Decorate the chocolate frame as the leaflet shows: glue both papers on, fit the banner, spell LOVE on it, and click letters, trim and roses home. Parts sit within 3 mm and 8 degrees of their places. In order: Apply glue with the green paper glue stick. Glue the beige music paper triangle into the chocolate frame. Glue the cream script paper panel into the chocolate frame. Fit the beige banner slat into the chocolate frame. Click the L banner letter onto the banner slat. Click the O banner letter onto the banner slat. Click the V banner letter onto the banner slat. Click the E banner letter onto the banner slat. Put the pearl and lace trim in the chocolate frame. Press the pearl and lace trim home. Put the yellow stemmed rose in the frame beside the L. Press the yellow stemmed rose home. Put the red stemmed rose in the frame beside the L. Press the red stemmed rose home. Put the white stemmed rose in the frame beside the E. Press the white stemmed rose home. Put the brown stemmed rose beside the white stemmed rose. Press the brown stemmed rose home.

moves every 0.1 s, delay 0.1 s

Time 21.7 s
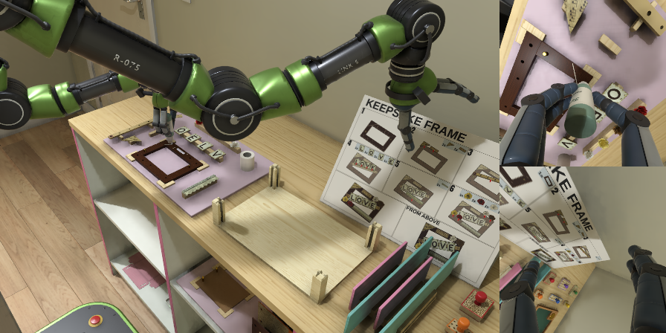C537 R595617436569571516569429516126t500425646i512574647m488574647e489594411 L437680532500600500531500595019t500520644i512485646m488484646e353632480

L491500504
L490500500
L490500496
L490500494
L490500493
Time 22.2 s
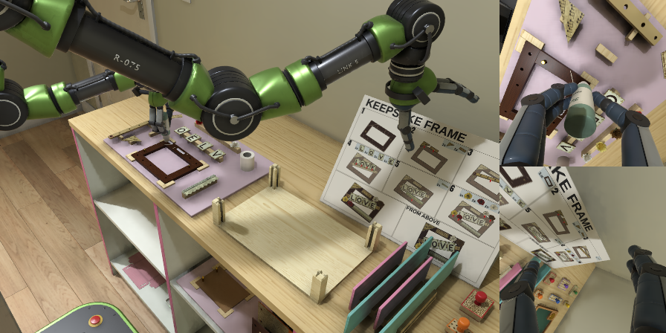C537 R595617436569571516569429516126t500425646i512574647m488574647e489594411 L434680533500600500531500595019t500520644i512485646m488484646e350632479

L492499493
L497494493
L505488493500502500500
L523484488500504500500
L541484482500506500500
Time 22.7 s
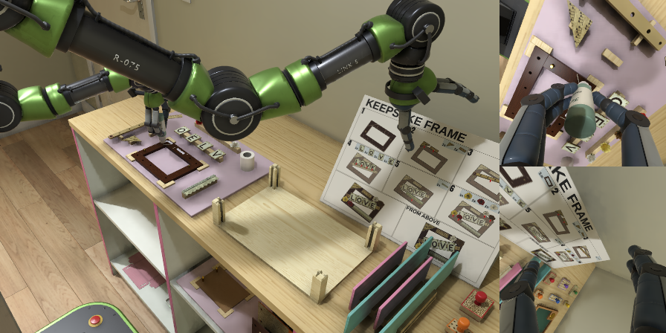C537 R594617436569571516569429516126t500425646i512574647m488574647e489594411 L433679530500600500532499595019t500520644i512485646m488484646e348632478

L557484477500508500500
L564485474499509500500
L567484472499510500500
L568484472499510499500
L568484472500511499500
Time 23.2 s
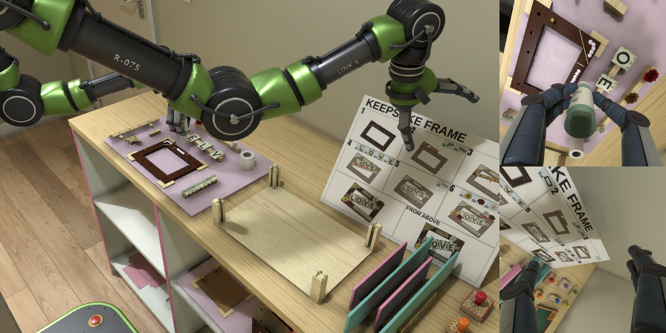C537 R595617436569571516569429516126t500425646i512574647m488574647e489594411 L453673522500600500541500591019t500520644i512485646m488484646e364629481

L568484472500510499500
L567486472500509499500
L565489472499508500500
L561493473
L556497474
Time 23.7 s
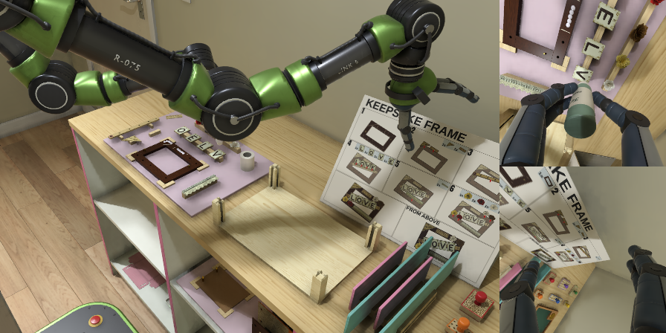C537 R595617436569571516569429516126t500425646i512574647m488574647e489594411 L481668510500600500553500585019t500520644i512485646m488484646e386620481

L543503480500501499500
L528510486
L514517492
L505521496t500478491m500522490
L501522499
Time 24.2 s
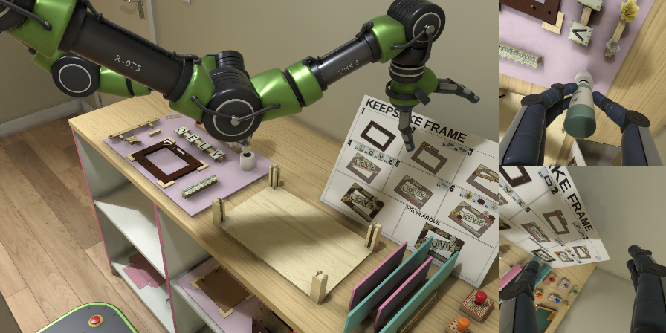C537 R595617436569571516569429516126t500425646i512574647m488574647e489594411 L498670502499600500555501583019t500520644i512485646m488484646e401609480

L499522500
L499515500
L498508500
hold
hold
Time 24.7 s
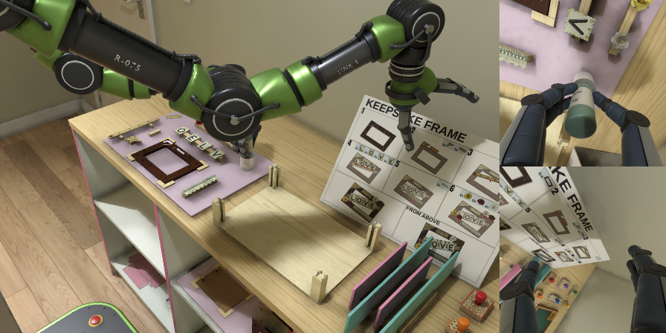C537 R595617436569571516569429516126t500425646i512574647m488574647e489594411 L498678502500600500555500583019t500520644i512485646m488484646e403607480

hold
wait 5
Lt500486495i500516494m500513495
Lt500497501i500499502m500501501
Lt500522507i500477506m500472507
Lt500546503i500449502m500454504
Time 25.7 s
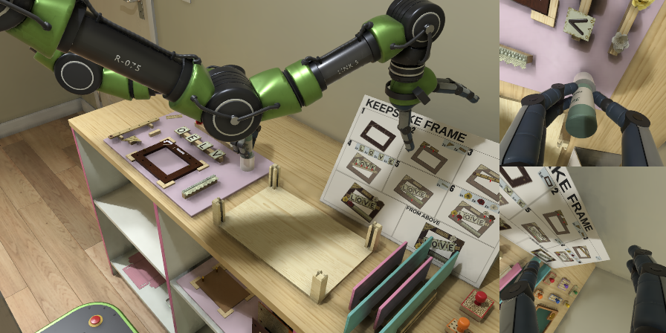C537 R595617436569571516569429516126t500425646i512574647m488574647e489594411 L498678502500600500555500583021t500521645i512484647m488483646e403608480

Lt500546499i500456500m500451498
L498499500t500532495i500471497m500469495
Lt500515495i500482495m500483495
hold
Lt500503499
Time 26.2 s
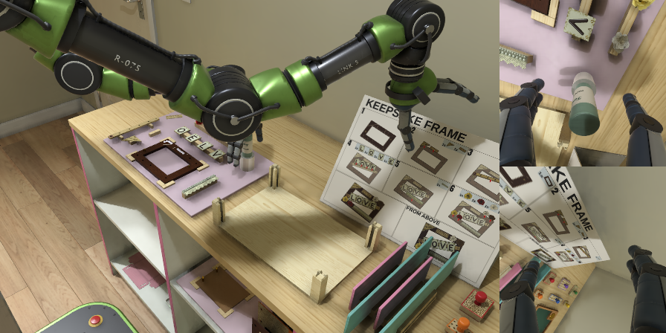C537 R595617436569571516569429516126t500425646i512574647m488574647e489594411 L498678502500600500555500583124t500572647i512433649m488430648e403608480

L493499503t500493500i500507499m500507500
L485499508t500488500i500512500m500512500
L473499514t500489500i500512500m500511500
L460500520500499500500t500489499i500511499m500510499
L448500524500497500500t500489500i500511500m500511500
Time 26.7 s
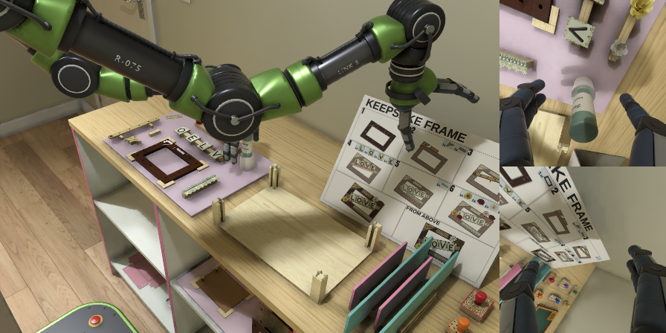C537 R595617436569571516569429516126t500425646i512574647m488574647e489594411 L495678504500600500555500584108t500564646i512439647m488438647e399611480

L439502525500492500500t500489500i500512500m500511500
L434502523500488500500t500488500i500513498m500512500
L431503522500487500500t500489496i500512494m500511496
L431503521500487500500t500489491i500513487m500511491
L430503522500487500500t500487485i500512487m500513485
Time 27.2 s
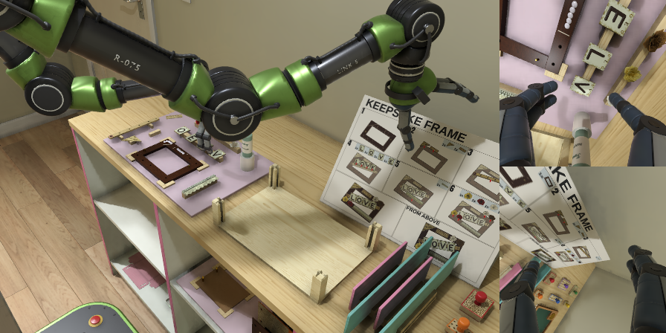C537 R594617436569571516569429516126t500425646i512574647m488574647e489594411 L472679514500600500546500589072t500546645i512458644m488456646e379624482

L430503522500487501500t500488488i500510491m500511488
L430503522500487501500t500490493i500503496m500509493
L430503522500487501500t500497497i500502498m500503497
L430504521500487501500t500497499i500502499m500502499
L430504521500487500500t500497498i500503499m500502499
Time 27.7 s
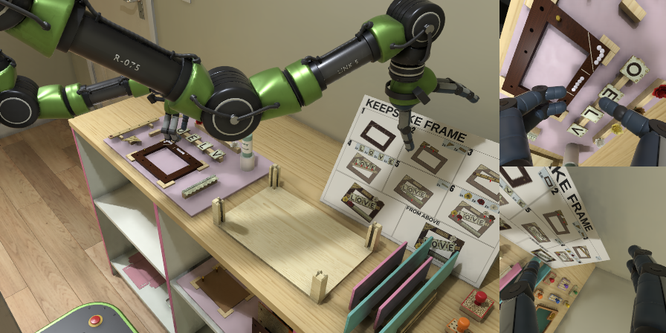C537 R595617436569571516569429516126t500425646i512574647m488574647e489594411 L445680523501600500530500596041t500530630i512471631m488472631e357631480

L431504521500487500500t500499500i500500501m500500501
L432503521501487501500i500501500m500501500
L436503520501487501500
L446506517501489501500
L460511512
